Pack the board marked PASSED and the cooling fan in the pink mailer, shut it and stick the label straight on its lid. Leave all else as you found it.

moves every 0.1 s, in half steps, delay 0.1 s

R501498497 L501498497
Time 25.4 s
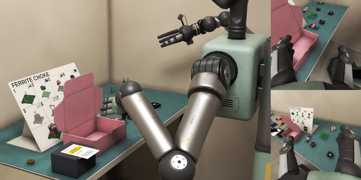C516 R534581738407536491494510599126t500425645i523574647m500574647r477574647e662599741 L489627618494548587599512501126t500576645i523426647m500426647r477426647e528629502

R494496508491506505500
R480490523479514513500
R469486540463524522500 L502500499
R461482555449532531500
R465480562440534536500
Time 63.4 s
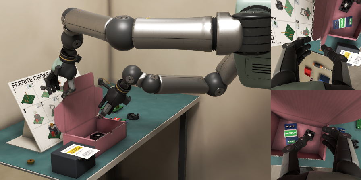C516 R467639651447577536524473593034t500473645i523525647m500524647r477526647e581610649 L428609619471591529582539458027t500523645i523478647m500478647r477478647e492541538

R522478522513464500500t500507498i500498499m500498499r500496499
R520476523513466500500t500502500i500499500m500498500r500498500e539520498
R519472526515466500500t500505499i500497499m500497499r500497499
R518470530515466500500t500499501i500500501m500499500r500499500
R517466532515466500500i500499500
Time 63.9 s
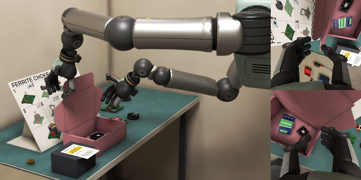C516 R472632657437573527493461592026t500478644i523522646m500522646r477522646e594616650 L428609619471591529582539458027t500523645i523478647m500478647r477478647e492541538

R514460537516466497500
R511456541518468496500
R505454542519468494500
R500450546518470490500
R493448544516472484500
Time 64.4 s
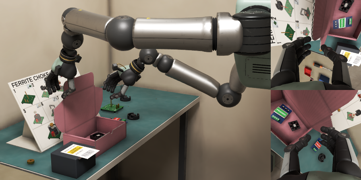C516 R474622668433572518464448578028t500477645i523522646m500522646r477522646e593618640 L428609619471591529582539458027t500523645i523478647m500478647r477478647e492541539

R483450537515474481500
R473456528514474477500
R466464519512476473500
R461470508510478472500
R458476501508480472500
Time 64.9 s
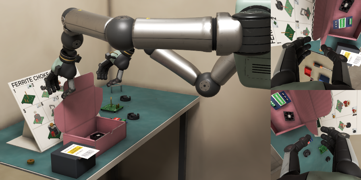C516 R466611676448585512434452558028t500477645i523522646m500522646r477522646e568603639 L428609619471591529582539458027t500523645i523478647m500478647r477478647e492541538

R461480496507482475500
R471486495505486482500
R482490495503492489500
hold
R501496497
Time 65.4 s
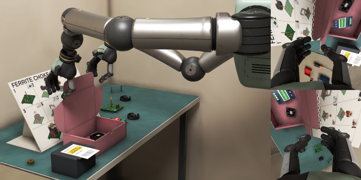C516 R459608675460591510421461548028t500477645i523522646m500522646r477522646e558592644 L428609619471591529582539458027t500523645i523478647m500478647r477478647e492541538

hold
R502498499500500500500
hold
hold
R504516501501502502500 L501516496502498499500
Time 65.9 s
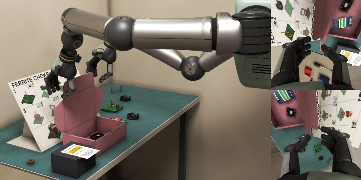C516 R459608675461591510421461548028t500477645i523522646m500522646r477522646e558592644 L428609619471591529582539458027t500523645i523478647m500478647r477478647e492541538

R507536502 L500534494503496501500
R505546503499502503500 L500546494503496501500
R503544501t500502500i500499500m500499500r500499500 L501544497t500497500i500502500m500502500r500502500
R502540499t500505500i500496500m500496500r500496500 L501542497t500494500i500505500m500505500r500505500
R504536499t500505500 L504534499500500500500i500505500m500505500r500505500
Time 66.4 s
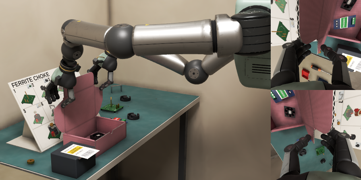C516 R459618676459591510423460549027t500477645i523521646m500521646r477521646e562595645 L427619618470591529583540461025t500522645i523479647m500479647r477479647e492546537

R504520499t500505500i500496500m500496500r500496500 L504520499t500495500i500505500m500505500r500505500
R504504499t500501500i500499500m500499500r500499500 L504504499t500496498i500502499m500502499r500502499
Rt500504499i500499500m500499500r500499500 Lt500498500i500501500m500501500r500501500
Rt500501500 Lt500497499i500501500m500501500r500501500
Rt500505500i500496500m500496500r500496500 Lt500495498i500503499m500503499r500503499
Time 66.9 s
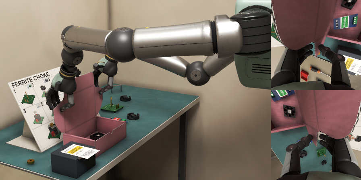C516 R459622676459591510423460549017t500483645i523517646m500518646r477517646e564597646 L427623618470591529583540461014t500516645i523484646m500484646r477484646e492549537

Rm500496500r500496500 Lt500498500i500502500m500502500r500502500
Rt500505500i500496500m500496500r500496500 Lt500496500i500504500m500504500r500504500
Rt500505500i500496500m500496500r500496500 Lt500497501
Rt500505500i500496500m500496500r500496500 Li500504500m500504500r500504500
Rt500505500i500496500m500496500r500496500 Lt500496500i500504500m500504500r500504500
Rt500505500i500496500m500495500r500495500 Lt500495500i500504500m500504500r500504500
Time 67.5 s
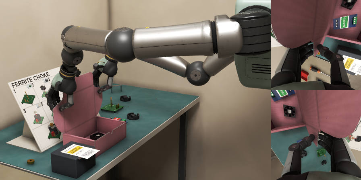C516 R459622676459591510423460549006t500489645i523512646m500512646r477512646e564597646 L427623618470591529583540461006t500512645i523488646m500488646r477488646e492549537

Rt500501500i500495500m500495500r500495500 Li500504500m500504500r500504500
Rt500501499i500499500m500499500r500499500 Lt500501500i500505500m500505500r500501500
Rt500506497i500498499m500499499r500499499 Lt500497498i500501499m500501499r500501499
Rt500510495i500497498m500497498r500497498 Lt500493497i500502499m500502499r500503499
Rt500512495i500496498m500496498r500496498 Lt500488495i500503498m500503498r500505498
R502498499m500495498r500495498 Li500504498m500505498
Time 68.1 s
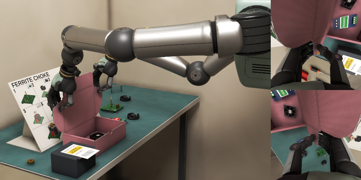C516 R459622676459591510423460549001t500491645i523509647m500509647r477509647e564597646 L427623618470591529583540461001t500510645i523492647m500491647r477491646e492549537

R502498499500502500500i500495498 Li500505498r500505498
R504498499498508501500 L506498498503492497500r500506498
R505496496494516502500 L508498498504484494500
R507496496489524504500 L509498495508476493500
R509498495485532505500 L510498497511470490500
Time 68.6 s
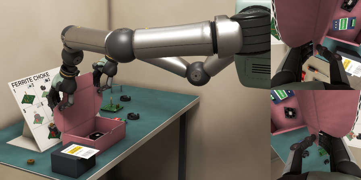C516 R460622676460591511427461557000t500492645i523509646m500509646r477509647e564598645 L428623618470591529587538468000t500509645i523492646m500492647r477491647e492549537

R508498493485534505500 L509498495511466490500
R506496494485534505500 L510498497511464490500
R506498494485536505500t500509496i500497499r500492497 L511498496513464489500
R508498493485536505500 L512498498513466487500i500502499m500505498r500508497
R508498493485536505500 L511498501513466487500
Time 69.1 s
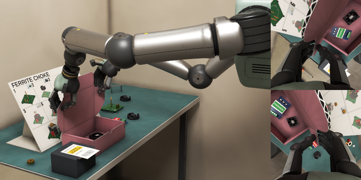C516 R461622674459591510451469582000t500492645i523507646m500509646r477511647e565600643 L430623617470591529595531502000t500509645i523494646m500492646r477489647e492553535

R506498492485536505500 L511498501513466489500
R506498492485534505500 L513498500511466490500
R506498492485534505500i500500499 L513498500511464488500i500501500r500510496
R506498492483536506500 L511498503513464487500e502504508
R503498491483536506500 L511498503513466489500
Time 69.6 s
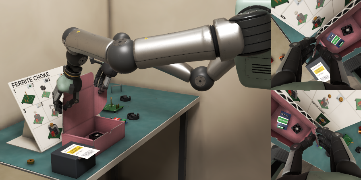C516 R462622673459591511482480596000t500492645i523507645m500509646r477511647e567602641 L432623617470591529592519535000t500509645i523494646m500492646r477490647e493556534

R503498491485536505500 L511498503513464489500
R503498491484534503500 L511498503513464487500
R501498491485536505500 L510498505513466487500e514536517
R501498491485536505500i500497499 L508498506511466490500e524562524
R501498491485534505500 L509500503511464490500e531570530
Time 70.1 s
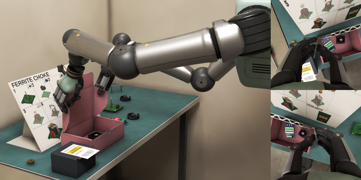C516 R462622670459591511515495599000t500492645i523507645m500509646r477511647e567602640 L434623619470591530577504564000t500509645i523494646m500492646r477491646e494561535

R501498491485534505500 L510498505511464490500i500502499r500507497e534564533
R501498491485536505500 L510498505513464489500e536560533
R503500491486534509500 L512500505514466491500e540562525
R513504487493528517500 L520506496518472503500e551586496
R526508481502520525500 L529510484520480517500e557604456
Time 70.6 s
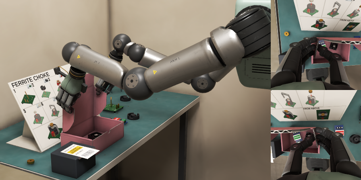C516 R463623668456589512546511588000t500492645i523506645m500508646r477510646e570604639 L436624620467589532551489585000t500509645i523494646m500493646r477491646e507584541

R535512478510512532500 L537512478521488527500e563608423
R537516478515504535500e592558498 L539516477521496533500e562594398
R538520480517500534500 L537518478520500536500t500489495i500502499m500503499e557572383
R536524480517500534500 L536522480520500536500e549548379
R532528481518500536500 L535526485520500536500e543530385
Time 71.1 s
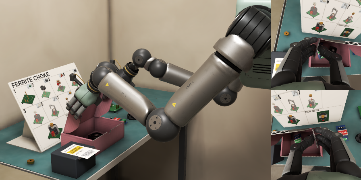C516 R470626663435572525547513587000t500491645i523506645m500508646r477510646e589616638 L444627615446572543550486586000t500510645i523495645m500493646r477491646e520604522

R532530483520500536500 L533528485520502538500e533514399
R531532484517500534500 L533530485520502538500e524504417
R527534485517500534500 L531532484520500538500e523502440
R525536486517500534500 L527534485520500538500
R524538488520500536500 L525538486520500538500
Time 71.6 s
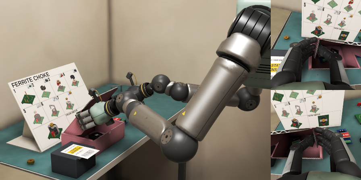C516 R478635658415540535543512590000t500491645i523506645m500508646r477510646e615623640 L452636611426540554554488583000t500509645i523495645m500493646r477491646e530609497

R522538489519500534500 L522538489518500536500
R518536492517500532500m500498499 L520536491517500534500
R515530493513500527500 L517530493514500529500
R511520496511500520500 L513520494511500520500
R506508498 L507508496506502511500
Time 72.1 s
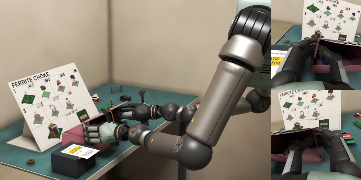C516 R482642656409513539540509591000t500491645i523506645m500508646r477510646e622624638 L456644609419514557557491582000t500509645i523495645m500493646r477491646e538614499

hold
L502498499501500502500
L502498499
Rt500508496r500495498
Rt500503499i500499500m500499500r500498500
Rt500499500i500501500m500501500r500501500
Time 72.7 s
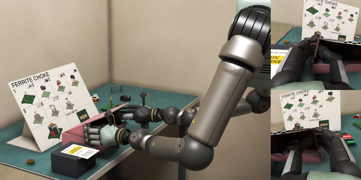C516 R482643656409510539540509591000t500490645i523506645m500508646r477510647e622624637 L456644609419510558557491581000t500509645i523495645m500493646r477491646e539615499

hold
Rt500499500i500501500m500501500r500501500
Ri500502500m500502500r500501500
Rt500498499i500504500m500504500r500503500
Rt500496499r500504500
Rt500496499i500502500m500502500r500503500
Rm500501500r500501500
R505498496t500498500i500502501m500501500 Lr500506498
